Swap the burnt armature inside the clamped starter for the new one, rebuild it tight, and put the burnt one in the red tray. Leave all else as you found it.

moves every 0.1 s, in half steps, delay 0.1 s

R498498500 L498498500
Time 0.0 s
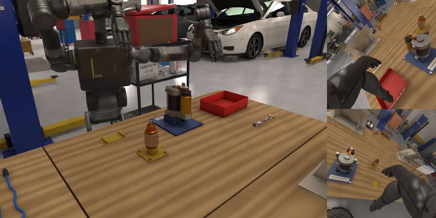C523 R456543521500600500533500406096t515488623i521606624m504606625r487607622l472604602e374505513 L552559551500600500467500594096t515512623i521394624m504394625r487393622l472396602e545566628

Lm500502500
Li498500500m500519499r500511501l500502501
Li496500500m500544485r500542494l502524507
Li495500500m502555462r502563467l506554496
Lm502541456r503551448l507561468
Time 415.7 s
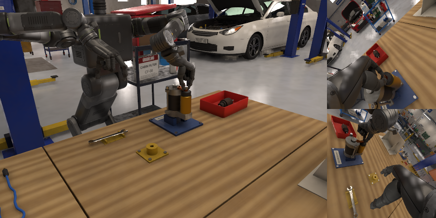C523 R448559467500600500597500476092t515493624i524600625m506600625r490540566l478539559e346513467 L520579496501600499409501458001t516465624i516442625m507457571r490460563l479461557e517516561

L499498504500614500500m500500497r500500497l500500498
L499498504500616502500
L499498504500614502500m500500497r500500497l500499498e549500589
L499498504500612500500
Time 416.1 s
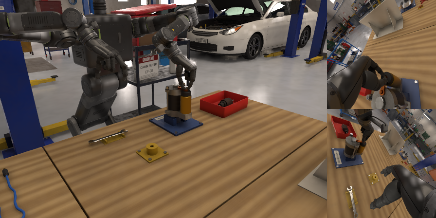C523 R448558467500600500597500476092t515493624i524600625m506600625r490540566l478539559e346513467 L520579496500600499408501540001t519465624i516442626m507457567r491460559l479460554e530513578

L499498504498608500500t493487495m500500497r499499498l500499498e534508580
L503498507498596500500t491491497i503515494l500499498
L507500509500582502500
L509500507500574502500t492495498i503515494m500499499r500499499l500499499
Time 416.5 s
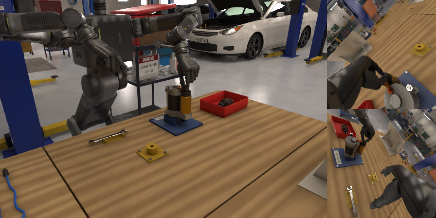C523 R447558467500600500597500476092t515493624i524600625m506600625r490540566l478539559e346514467 L519579496500600499462501593000t520459623i516443625m507456564r490459557l478459552e537514593

L511500506500572500500
L512500504500570500500
L512500502500570500500t494493497i501513495m500499499r500499499
L512500502500576502500
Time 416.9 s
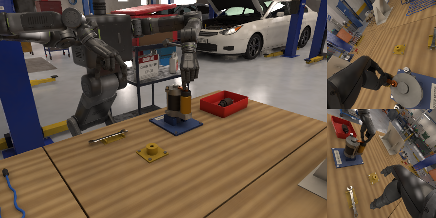C523 R447558467500600500597500476092t515493624i524600625m506600625r490540566l478539559e346513467 L519579497499600500515501599000t518461623i517444625m507455563r490458556l478458551e538520597

L512500502500584502500
L512500500500590502500
L511500498500600500500
L509500497500606500500
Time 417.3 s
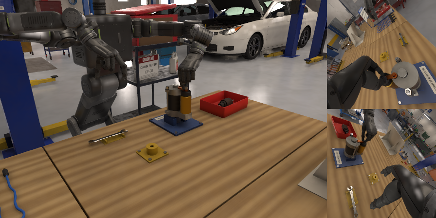C523 R447558468500600500597500476092t515493624i524600625m506600625r490540566l478539559e346514467 L519579497499600500568500573000t518461623i516444625m507455562r490457556l478458551e536530590

L509500495502602502500e431496384
L507500493502594502500e416486381
L503500494500570500500t497496499i501507498e427488401
L501500496500534500500t499500500i500501500
